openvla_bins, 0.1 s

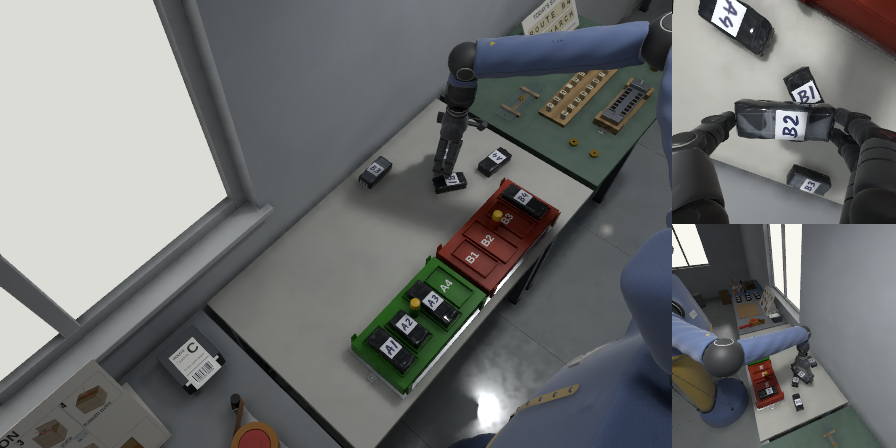R 333 -210 1652, 5 52 86, -37 81 -46, 125, tips 0 -74 177, 15 74 178, -15 74 179. Base. Camera 1402, -6 -53 -84

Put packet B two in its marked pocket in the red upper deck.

133 140 111 126 116 110 185 128 128 128 128 128 128 128 128 128 128 128 128
